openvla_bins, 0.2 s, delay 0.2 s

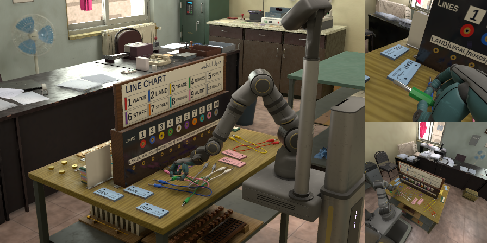R -31 238 2017, -36 93 0, -76 -29 57, 2, tips 15 29 90, 15 49 91, 5 37 54. Base. Camera 942, -1 -95 -32

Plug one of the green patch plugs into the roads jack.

137 122 135 135 151 145 0 128 128 128 128 128 128 128 128 128 128 128 128
